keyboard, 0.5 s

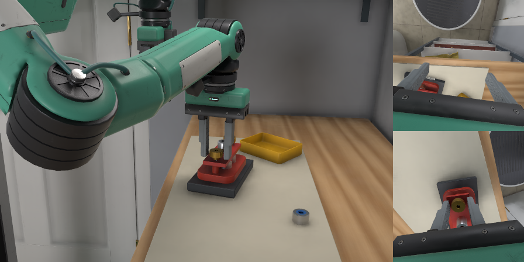R 40 295 775, 0 100 0, -95 0 32, 34. L -89 201 973, 0 100 0, 23 0 97, 110. Camera 382, 0 31 95, 100 -1 0

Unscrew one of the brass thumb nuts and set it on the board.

R> x34
